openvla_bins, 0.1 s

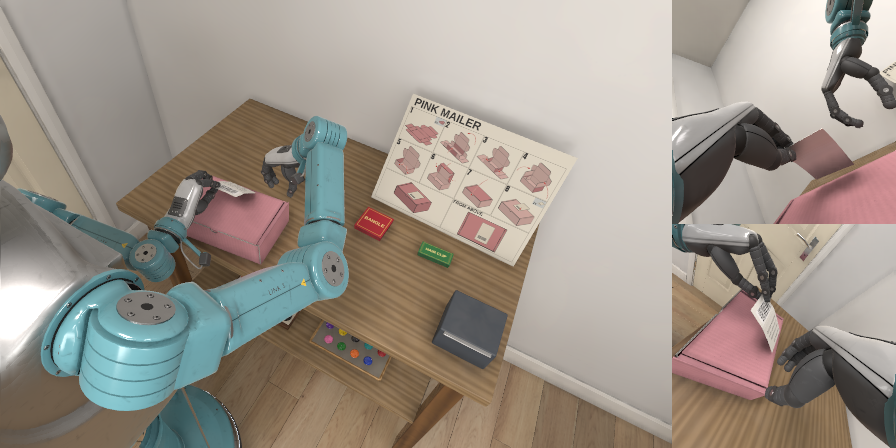R -130 -88 971, -8 64 77, -81 -49 33, 37, tips 15 21 125, 21 73 125, 4 73 126. L -281 -86 938, 28 -34 90, -10 92 38, 0, tips 15 -41 124, 21 -50 125, 4 -52 125. Base. Camera 841, 8 -64 -76

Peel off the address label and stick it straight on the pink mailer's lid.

128 128 128 128 128 128 98 128 128 128 128 128 128 128 128 128 128 132 130 126 128 129 0 128 128 128 128 128 128 128 128 128 128 128 128
